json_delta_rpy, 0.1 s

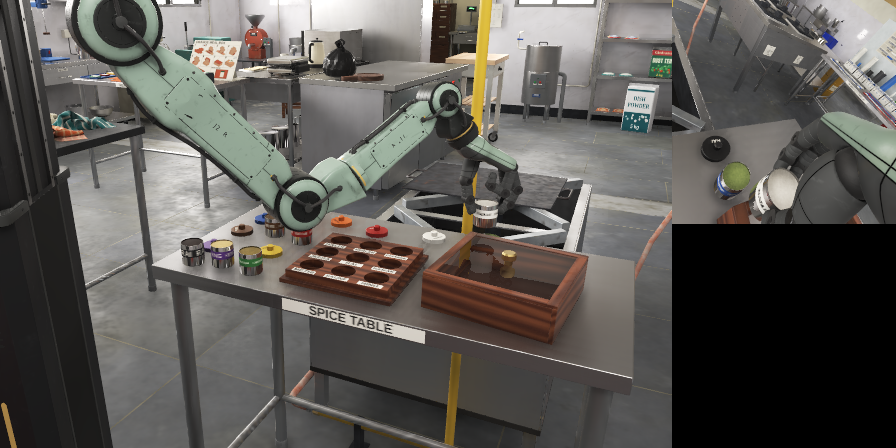R 733 262 146, 1 1 -100, 100 9 1, 42, tips 19 25 149, 31 86 150, 8 86 150, -14 51 67. Base. Camera 331 -898 558, 7 93 -36, 100 -7 0

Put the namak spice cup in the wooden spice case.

{"arm": {"position": {"x": -23.2, "y": -3.5, "z": 0.5}, "grip": 0.23}}
